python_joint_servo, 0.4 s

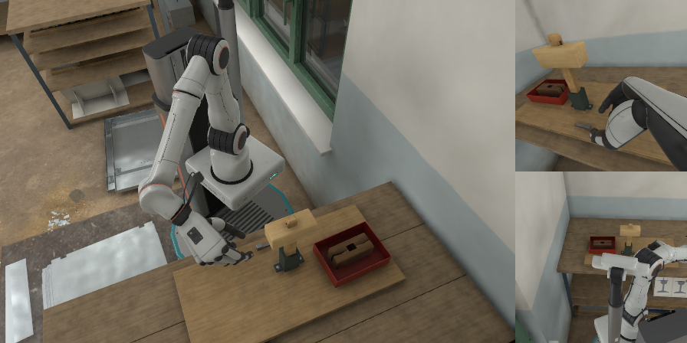R joints 68 0 126 39 79 -84, 405 -242 87, 28 60 -75, 91 -41 1, 25, tips 21 34 176, 22 99 178, 9 62 106, -14 57 94, -30 55 85. Torso joints 325. Camera 812 -535 1031, -47 42 -78, 71 70 -4
arm.servo_j([1.193, -0.008, 2.199, 0.677, 1.380, -1.472])
arm.gripper.move(0.025)
arm.move_thumb(0.021, 0.034, 0.176)
arm.move_index(0.022, 0.099, 0.178)
arm.move_middle(0.009, 0.062, 0.106)
arm.move_ring(-0.014, 0.057, 0.094)
arm.move_little(-0.030, 0.055, 0.085)
torso.move(0.325)

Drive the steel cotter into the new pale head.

arm.servo_j([1.184, -0.038, 2.245, 0.719, 1.328, -1.451])
arm.gripper.move(0.027)
arm.move_thumb(0.021, 0.032, 0.177)
arm.move_index(0.021, 0.100, 0.178)
arm.move_middle(0.008, 0.062, 0.106)
arm.move_ring(-0.014, 0.058, 0.094)
